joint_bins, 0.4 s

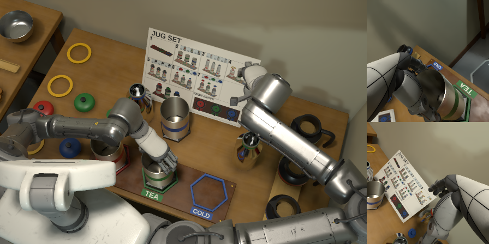R joints 77 77 -73 131 67 -56 51, 592 -200 438, -1 0 -100, 87 49 0, 104, tips 8 -16 130, 25 118 132, 7 119 132, -11 119 128. L joints 27 32 -54 134 56 -79 -19, 370 1 192, 1 -1 -100, 19 98 0, 95, tips 9 5 134, 26 -105 136, 7 -108 135, -11 -105 132. Torso joints 856. Base. Camera -18 -285 1528, 38 18 -91, 42 -91 0

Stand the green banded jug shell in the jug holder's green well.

128 128 128 128 128 128 128 254 128 128 128 128 128 128 128 128 128 128 128 128 125 128 125 124 124 132 123 197 127 139 130 128 122 129 128 124 128 128 126 128 128 128 128 128
